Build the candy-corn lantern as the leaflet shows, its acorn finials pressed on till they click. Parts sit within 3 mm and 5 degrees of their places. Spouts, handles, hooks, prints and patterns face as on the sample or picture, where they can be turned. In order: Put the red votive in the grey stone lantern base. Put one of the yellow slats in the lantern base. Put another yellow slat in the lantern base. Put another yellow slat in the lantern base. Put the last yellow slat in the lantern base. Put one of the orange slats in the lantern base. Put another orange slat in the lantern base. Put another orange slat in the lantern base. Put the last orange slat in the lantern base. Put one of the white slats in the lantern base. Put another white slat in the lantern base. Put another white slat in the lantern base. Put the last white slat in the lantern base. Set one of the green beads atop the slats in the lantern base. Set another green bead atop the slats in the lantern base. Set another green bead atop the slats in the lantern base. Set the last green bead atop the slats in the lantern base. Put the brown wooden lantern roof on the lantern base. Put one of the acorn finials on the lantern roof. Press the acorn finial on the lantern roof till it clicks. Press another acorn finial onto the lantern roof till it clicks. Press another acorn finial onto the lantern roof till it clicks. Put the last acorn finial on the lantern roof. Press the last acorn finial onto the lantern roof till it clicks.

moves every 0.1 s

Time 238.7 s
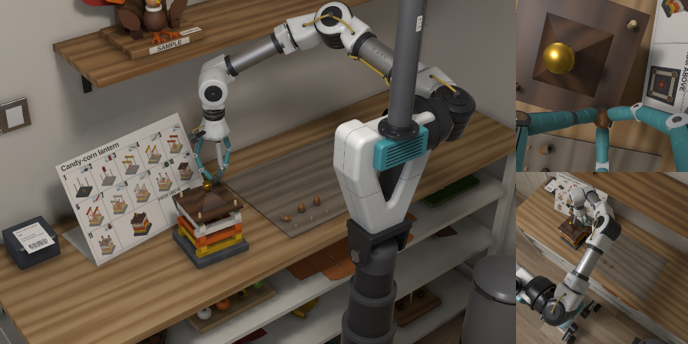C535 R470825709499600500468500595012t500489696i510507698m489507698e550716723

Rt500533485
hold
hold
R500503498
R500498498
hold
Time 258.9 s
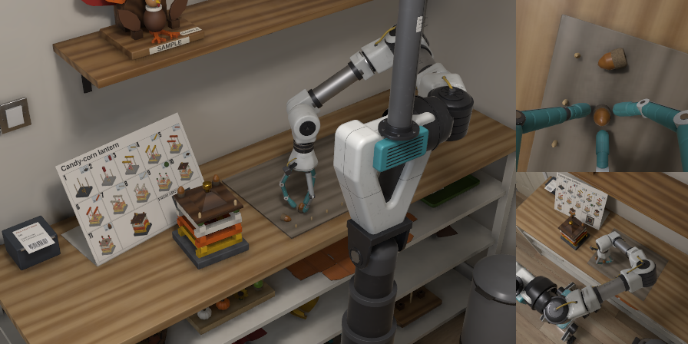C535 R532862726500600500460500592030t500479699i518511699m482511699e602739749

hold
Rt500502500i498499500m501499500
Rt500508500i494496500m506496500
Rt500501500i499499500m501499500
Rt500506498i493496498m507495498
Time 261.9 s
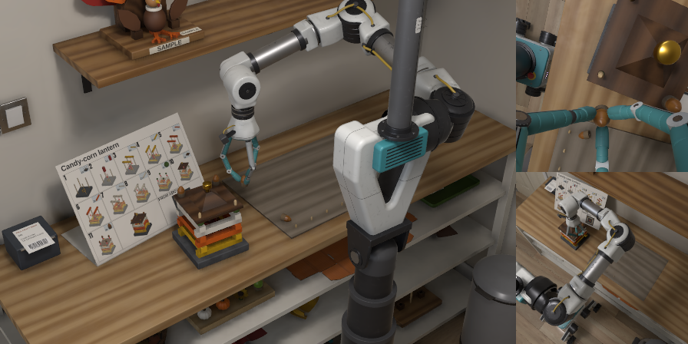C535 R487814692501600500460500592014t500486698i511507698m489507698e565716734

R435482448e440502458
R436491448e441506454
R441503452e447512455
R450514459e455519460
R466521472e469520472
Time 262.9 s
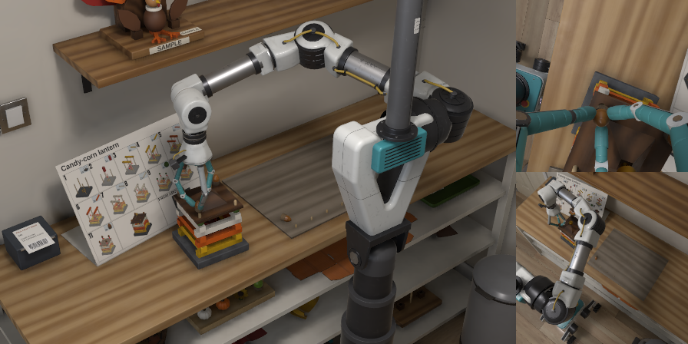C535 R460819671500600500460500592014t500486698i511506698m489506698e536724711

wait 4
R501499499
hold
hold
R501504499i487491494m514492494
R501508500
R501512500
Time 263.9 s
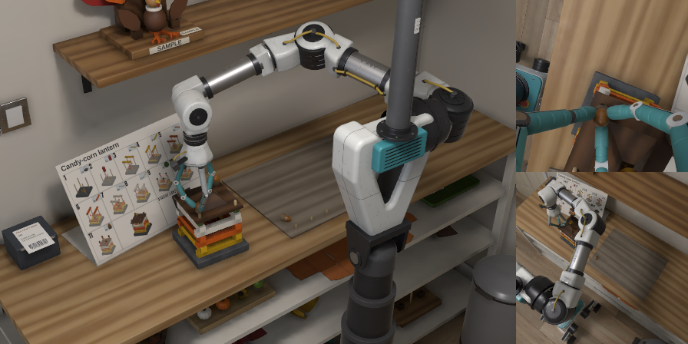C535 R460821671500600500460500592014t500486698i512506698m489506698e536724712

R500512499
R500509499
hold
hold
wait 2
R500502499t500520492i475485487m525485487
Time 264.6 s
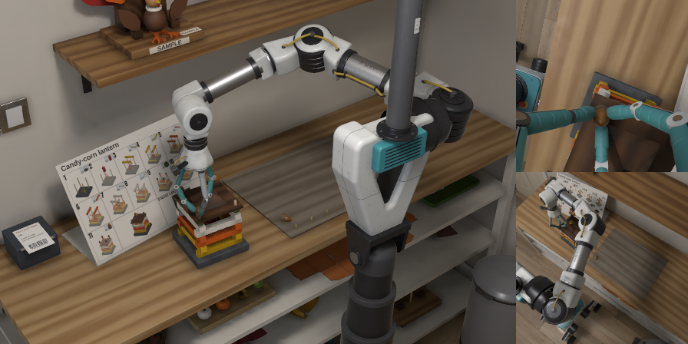C535 R460824671500600500460500592014t500486698i512506698m489506698e536726712

R500505499t500532485i460476475m540477476
R500507499t500535483i456474472m543475472
R501507499
R501507499m543474473
R500507499t500533485
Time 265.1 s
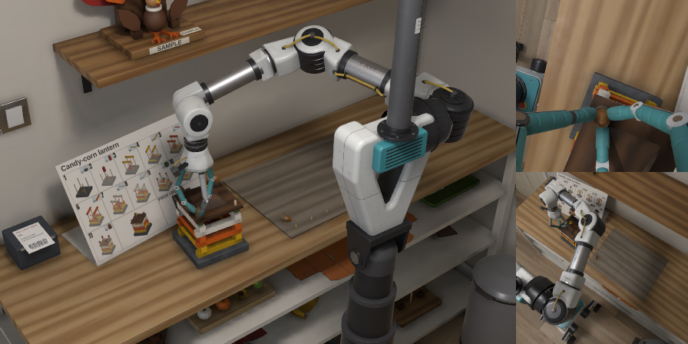C535 R460825671500600500460500592012t500487697i511506697m490506697e536727712

hold
hold
R500509499
R500512499
R500514499t500534484i456475473m543475473
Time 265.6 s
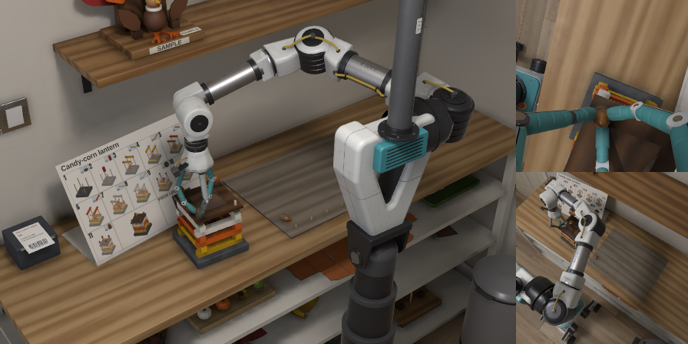C535 R460825671499600500460500592012t500487697i511506697m490506697e536727711

R500515499
hold
R500515499
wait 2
R500510499
R500506499
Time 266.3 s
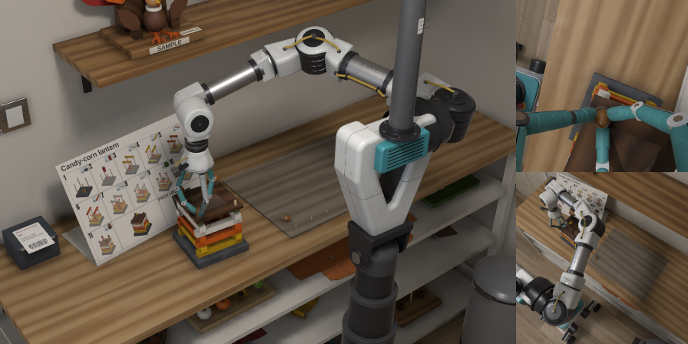C535 R460825671499600500461499592012t500488696i510506697m490507697e536728711

R500501499
R500497499
hold
R500497498
hold
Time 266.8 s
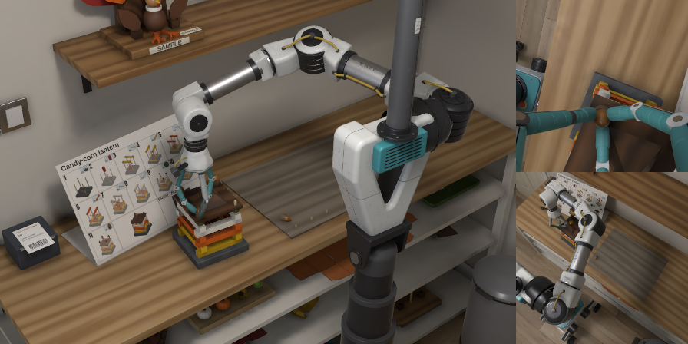C535 R460825671500600500460500592012t500487697i510506697m490507697e536727711

hold
R500498499t500518493i477486489m523486489
Rt500499500i500500501m501500500
Ri501500500m499500500
Rt500499500i501501500m499501500
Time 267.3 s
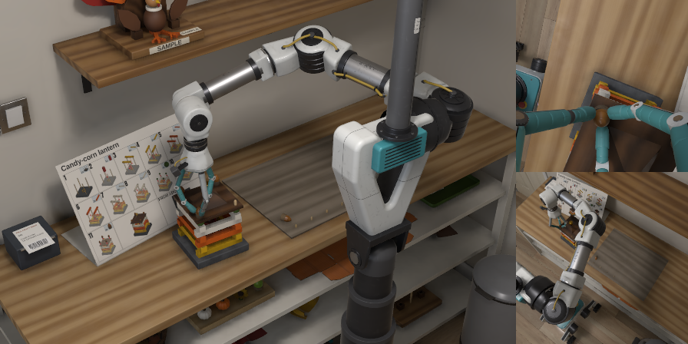C535 R460825671500600500460500592016t500485697i512507698m488507698e536727712

Rt500499499i501501499m499501499
Rt500499500
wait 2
R501487499t500497500i503502500m497502500
R502473499t500494501i507504501m493503501
R506461502500496501500t500493502m493504502
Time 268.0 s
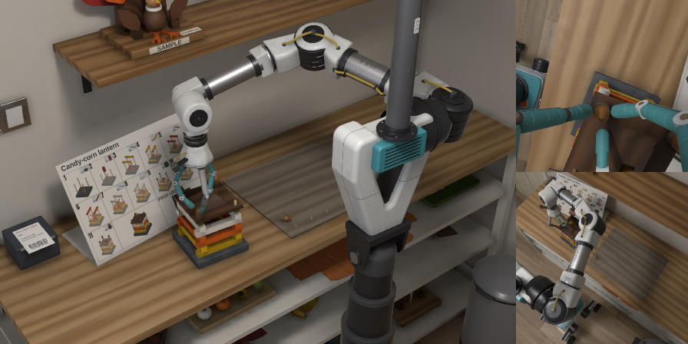C535 R461820671500600500460500592028t500479698i517510698m483510698e536725712

R514458508500492501500i505503502m495503502
R529468518501487502500m497501501
R544482528501484502500t500499501i502501501e542482537
R556499536501481502500e551490544
R562512540501480502500t500499500e557498546
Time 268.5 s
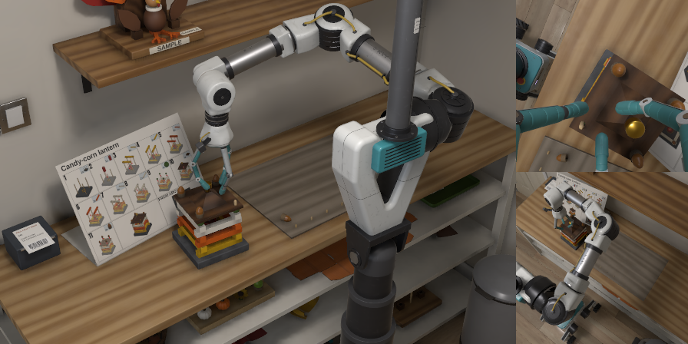C535 R475811681497600501443497582036t500475700i521513700m479512699e549717723

R564524540501479502500e559506544
R563532539501479502500e559511540
R561538538502479501500
R559541536502479501500
R556545535502479501500
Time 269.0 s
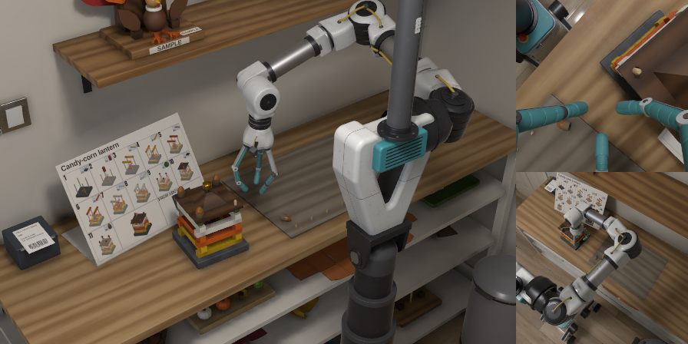C535 R499825698493600502422493562037t500475699i521513700m479512699e573720739

R554548533503478502500
R552551532503478502500
R549553530503479502500e549525516
R541552525503481501500e537523511
R532550518503483501500
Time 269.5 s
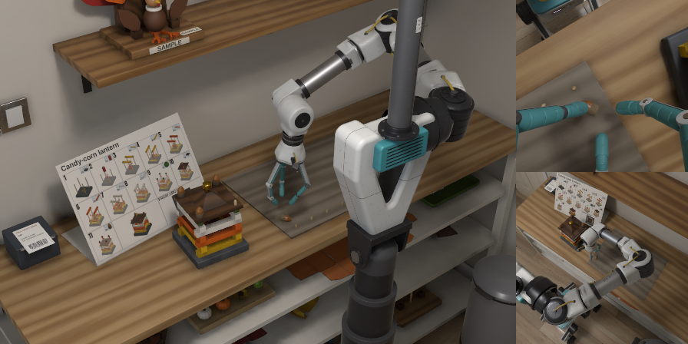C535 R519847711489599502407489536037t500475699i521513700m479512699e593731747

R520542511502487501500
R511533505502491500500
R505520502501495500500
hold
hold
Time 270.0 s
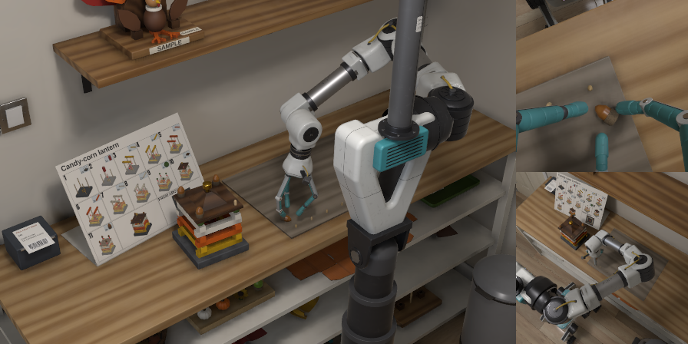C535 R523857713488599503404488526037t500475699i521513700m479512699e596737748

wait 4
R499499498
R498499498
hold
hold
hold
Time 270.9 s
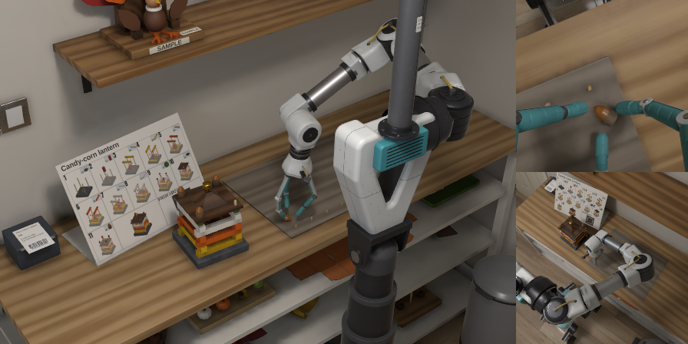C535 R522858713488599503404488526037t500475699i521513700m479512699e596737748

R497503501500502500500
R495508503500503500500
R495512503
R497514502501502500500
R499514500
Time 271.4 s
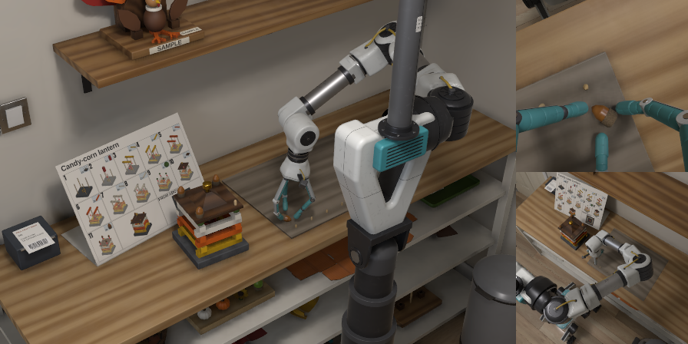C535 R521861714489599503405488528037t500475699i521513700m479512699e594740748

R499514499
hold
R500505499
R500501498
Rt500502500i497498500m502499500
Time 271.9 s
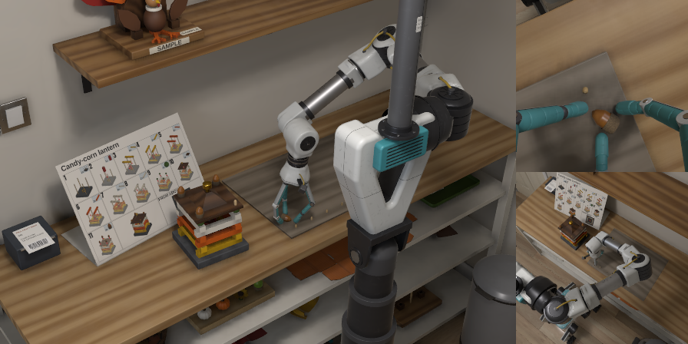C535 R521865715488599504405488529037t500475699i521513700m479512699e593742748

Rt500508500i495497500m507497500
R500500499t500510500m508496500
Rt500504500i495497500m503498500
Ri499499500
Rt500503499i493496498m505497499
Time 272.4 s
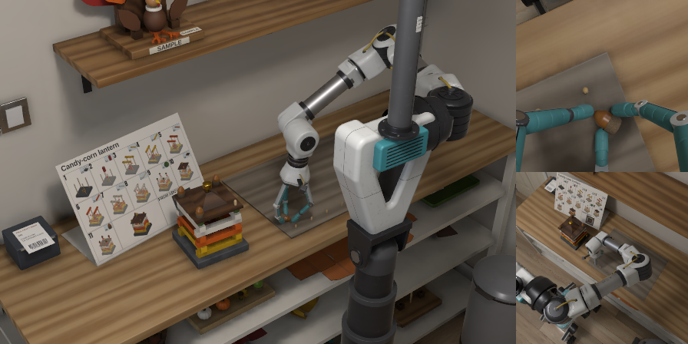C535 R521865715488599504405488529025t500482699i517509700m483509699e593742748

Rm506497498
hold
hold
R500500498
hold
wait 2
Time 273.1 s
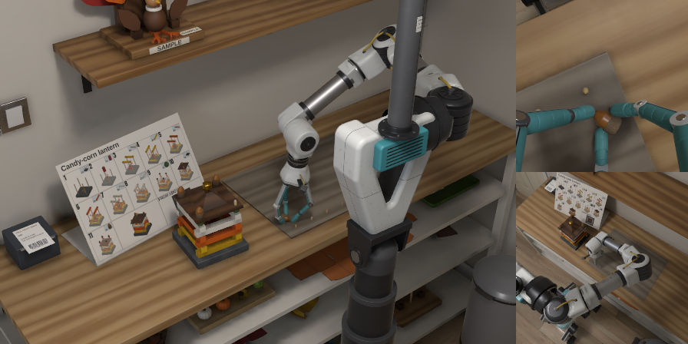C535 R521865714488599504405488529022t500484699i516509700m485508699e593742748

hold
hold
Rt500503499i494498498m506498499
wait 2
R500491499498502501500t500503499i494497498m507498498
R500481499495506503500
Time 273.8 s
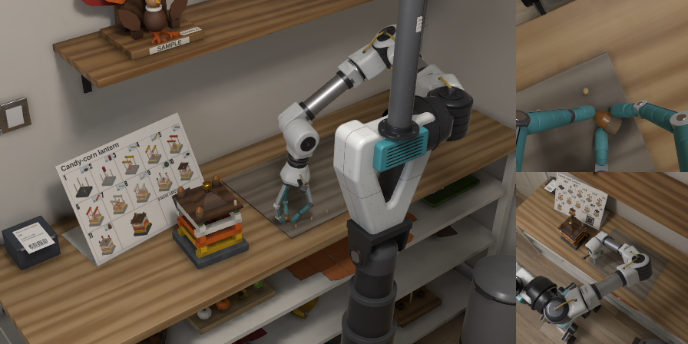C535 R521865714488599503405488529021t500484699i516509699m484508699e594742748

R499474500489513506500i493497498
R499472499483519509500m507497498
R497473499479523510500
R495474497477525511500i492498498
R493476495476525510500
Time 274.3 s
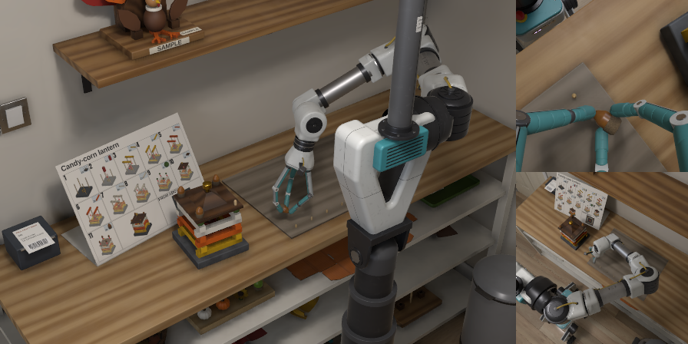C535 R520854713476596486417488554021t500485699i516508699m485508699e611743749

R491476494476526509500
R490478493475525508500m508498498e541519495
R489479492475525508500e537519494
R488480490474524507500
R487481489474524506500
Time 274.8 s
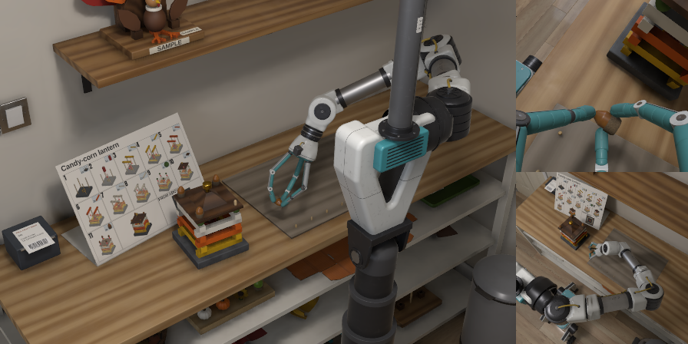C535 R515846709459585467439502580021t500485698i515509699m485508699e626750748

R486481489473523506500
R486483488473523505500
R486483488473522505500
R485483487473521505500
R485483486472520504500
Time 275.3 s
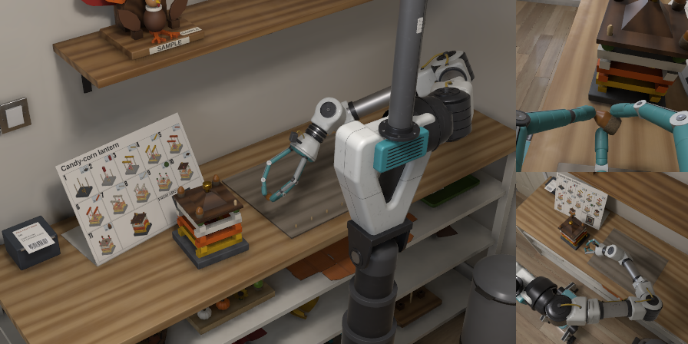C535 R508837704440565454469534589021t500485698i516509699m485508699e635761744

R485484486472519504500i492498498
R485484486472519504500
R485484485472518504500m509498497
R485484485471517504500
R485484485471515505500
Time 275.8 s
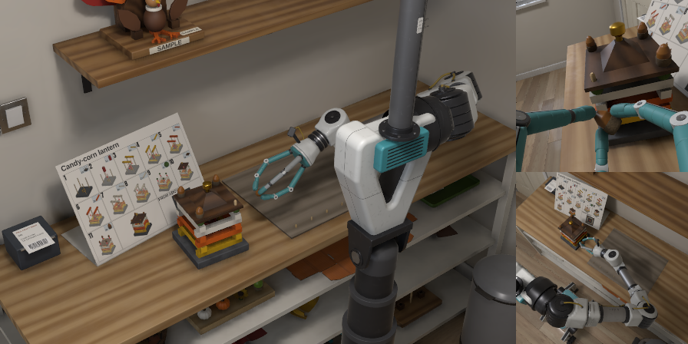C535 R501829698424542450488566574021t500485698i516509699m485509699e641774738

R485484485471514505500m508498498
R485484485472514505500
R484484485472513506500t500502500i492498498
R484484484472512506500
R484485484472510507500e503546465
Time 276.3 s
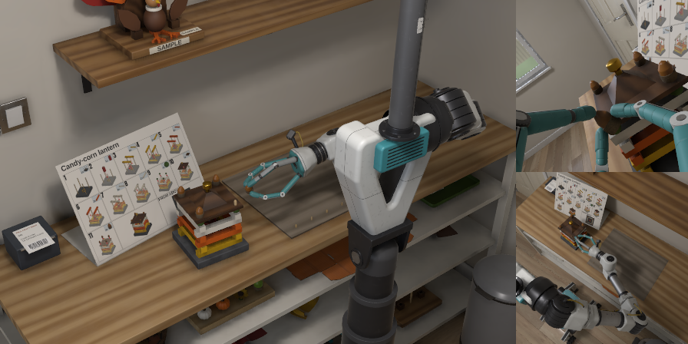C535 R494821692413517453493590544021t500485699i516509699m485509699e644792728

R483486484472509507500
R483489485474508507500
R484493485477507507500
R486501486478505507500
R488508488480504507500
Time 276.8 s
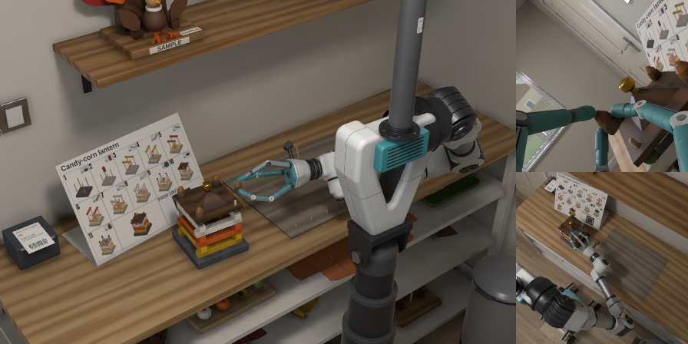C535 R487816687409492460487599511021t500485699i516509699m485509699e642809713

R492513491482504506500
R495513494486503505500
R498509497491502504500
hold
hold
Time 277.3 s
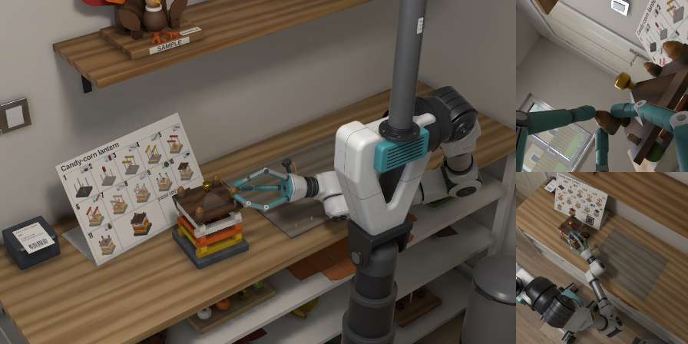C535 R485819686408479466481598493021t500485699i516509699m485509699e640819701

hold
hold
R500503498
R500508498m509498497
R500511498
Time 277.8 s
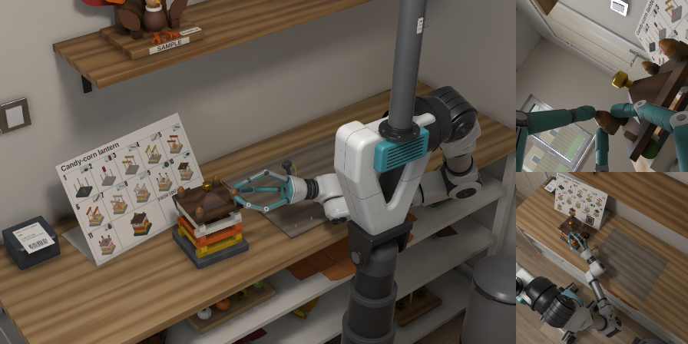C535 R485821686408479466480598492021t500485699i516509700m485509699e640820701

R500511498i492499497
R500508499t500501500i492499498m508498498
hold
hold
hold
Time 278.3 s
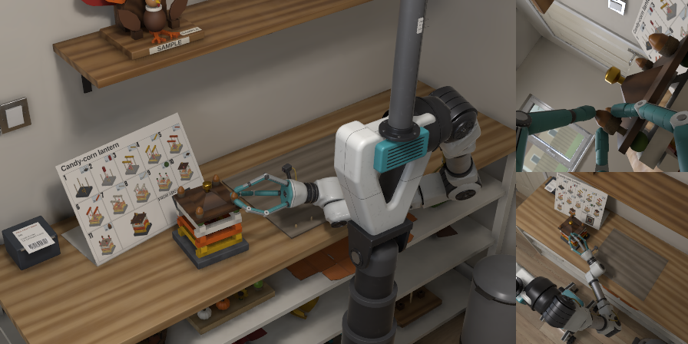C535 R485824686408479466480598492021t500485699i516509699m485509699e639820700

R499499498
hold
hold
hold
hold
hold
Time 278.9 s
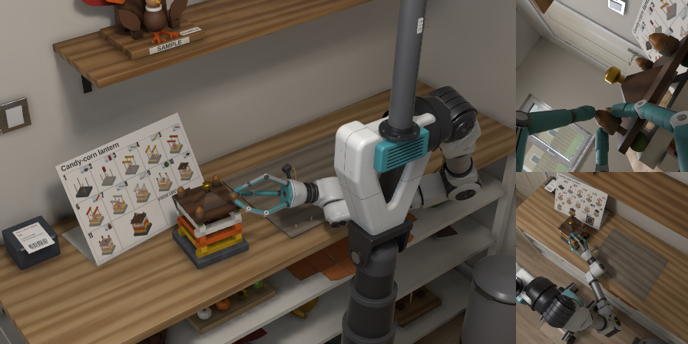C535 R485824686408479466480598493021t500485699i516509699m485509699e639820700

R499498498i496499499m504499499
Rt500499500i499500500m500500501
Ri501501500m499501500
Rt500498500i501501500m499501500
R499499499t500497500i502501500m498501499
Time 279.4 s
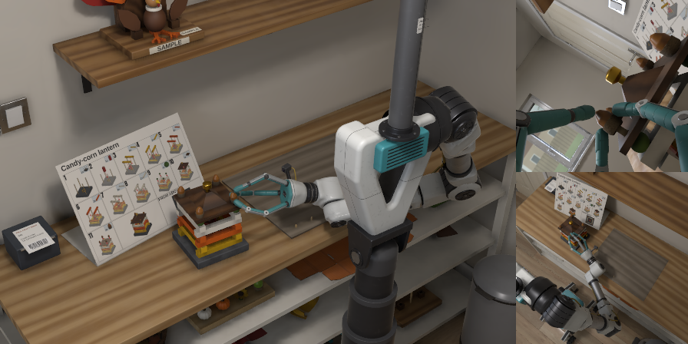C535 R485823685408479466480598493025t500484699i518510700m484510699e639820700

Rt500497500i502502500m498501500
Rt500494500i503502500m496502500
Ri502501500m498501500
Rm498501500
hold
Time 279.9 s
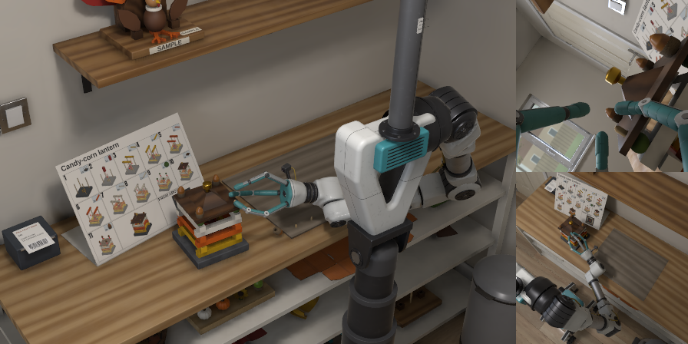C535 R485823686408479466480598493033t500477699i520512700m480511699e639820700

hold
hold
R500498499
hold
hold
